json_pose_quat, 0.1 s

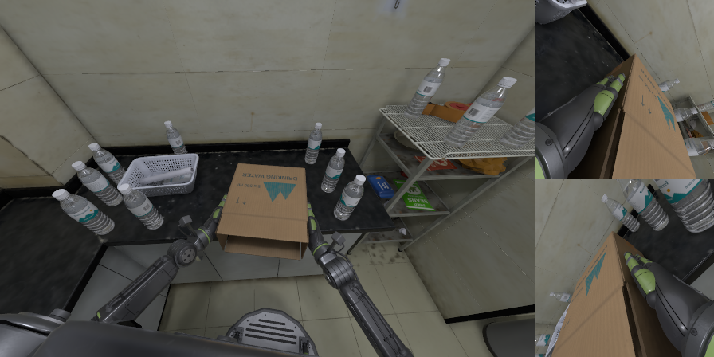R 444 -25 876, 39 92 -10, 88 -40 -24, 31, tips 56 104 74, 26 145 95, 4 155 100, -18 146 96, -40 123 85. L 444 148 880, 41 -90 -10, -87 -43 23, 31, tips 55 -104 74, 27 -145 95, 4 -156 99, -18 -147 95, -40 -124 84. Base. Head 7 47. Camera 100 11 1435, 68 8 -73, 12 -99 0
{"right": {"position": [0.444, -0.025, 0.876], "rotation": [0.435, -0.665, -0.331, -0.510], "gripper": 0.031, "thumb": [0.056, 0.104, 0.074], "index": [0.026, 0.145, 0.095], "middle": [0.004, 0.155, 0.100], "ring": [-0.018, 0.146, 0.096], "little": [-0.040, 0.123, 0.085]}, "left": {"position": [0.444, 0.148, 0.880], "rotation": [0.426, 0.668, -0.325, 0.516], "gripper": 0.031, "thumb": [0.055, -0.104, 0.074], "index": [0.027, -0.145, 0.095], "middle": [0.004, -0.156, 0.099], "ring": [-0.018, -0.147, 0.095], "little": [-0.040, -0.124, 0.084]}, "base": [0.000, 0.000, 0.000], "head": [0.123, 0.812]}

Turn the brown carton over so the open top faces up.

{"right": {"position": [0.443, -0.019, 0.887], "rotation": [0.450, -0.662, -0.331, -0.500], "gripper": 0.028, "thumb": [0.055, 0.104, 0.075], "index": [0.026, 0.142, 0.099], "middle": [0.004, 0.150, 0.105], "ring": [-0.019, 0.142, 0.101], "little": [-0.040, 0.122, 0.086]}, "left": {"position": [0.444, 0.143, 0.892], "rotation": [0.437, 0.667, -0.324, 0.509], "gripper": 0.016, "thumb": [0.055, -0.104, 0.075], "index": [0.026, -0.142, 0.099], "middle": [0.004, -0.149, 0.106], "ring": [-0.018, -0.143, 0.100], "little": [-0.040, -0.123, 0.086]}, "head": [0.122, 0.810]}
